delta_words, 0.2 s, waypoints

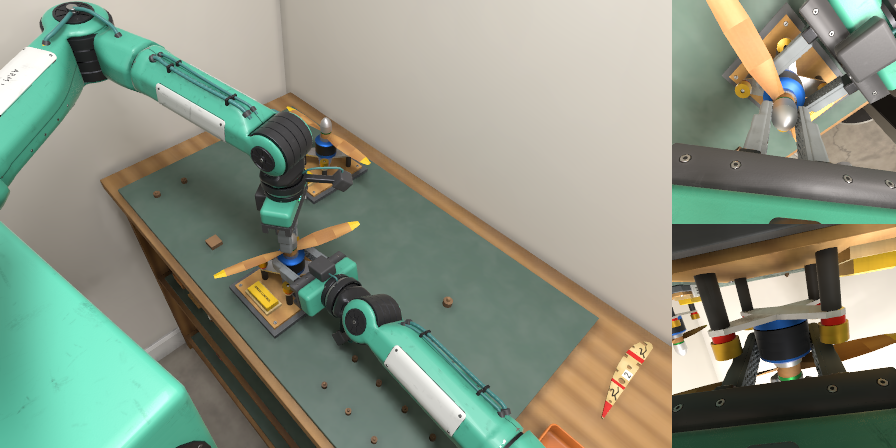R -73 673 524, -66 20 72, -74 0 -67, 48. L -74 621 524, 0 100 0, -20 0 -98, 24. Base. Camera 769, 1 74 67, 100 -1 0

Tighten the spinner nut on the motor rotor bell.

R right 1 tipaway 0 close 8 L near 1 tipaway 0 close 24 B500500500
